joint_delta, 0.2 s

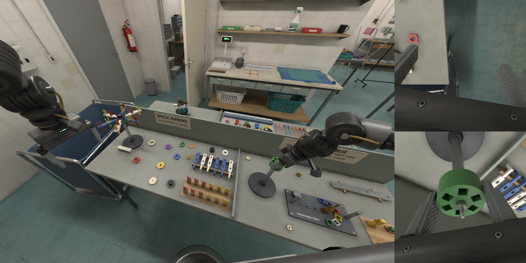R joints 88 74 -99 122 -66 -11 109, 440 -422 1088, 25 12 -96, -44 90 0, 59. L joints 135 47 -126 119 -76 25 -151, 449 353 1270, 0 0 -100, -81 59 0, 110. Torso joints 922. Base. Camera 132 -8 1623, 72 -7 -69, -10 -99 0

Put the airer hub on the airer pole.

R500500500499500500499521 B500500500
